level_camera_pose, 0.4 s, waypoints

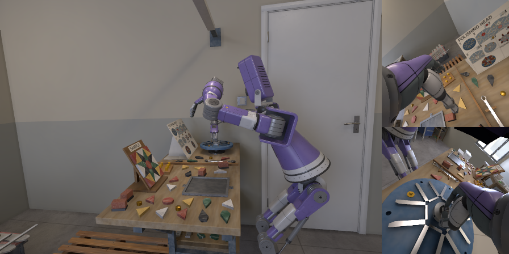R 187 392 1789, 0 100 0, -20 0 -98, 7, tips 17 30 107, 18 61 108, 6 44 74, -10 40 66. L 61 137 1447, 0 100 0, 98 0 -21, 96, tips 15 12 123, 21 -106 124, 4 -106 125, -13 -107 122. Base. Camera 480, -1 15 99, 100 5 0
R547598697500600500480500402007t500500500i500500500m500500500r500500500 L515534612500600500598500479096t500500500i500500500m500500500r500500500 B500500500

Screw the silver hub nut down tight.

R547598697500600500455500411000t501508496i502491495m500500497r500500497
